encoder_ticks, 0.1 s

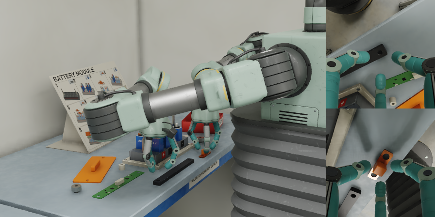R joints 90 32 -106 114 -124 89 48, 434 -123 890, 0 0 -100, -99 -15 0, 36, tips 0 -26 147, 23 13 147, -23 13 147. L joints 72 41 -78 122 -142 120 136, 408 166 920, -1 0 -100, -14 99 0, 40, tips 0 28 146, 24 -14 146, -24 -14 146. Torso joints 391. Base. Camera -409 1163 1392, 60 -76 -23, -79 -62 -2
3068,2411,836,3341,642,3062,2592,36,0,-26,147,23,13,147,-23,13,147,2864,2512,1163,3437,429,3412,3600,40,0,28,146,24,-14,146,-24,-14,146,391,0,0,2048

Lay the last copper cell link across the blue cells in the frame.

3057,2409,833,3338,631,3054,2597,36,0,-26,147,23,13,146,-23,13,146,2864,2512,1163,3438,429,3412,3600,40,0,27,146,24,-14,146,-25,-13,146,392,0,0,2048
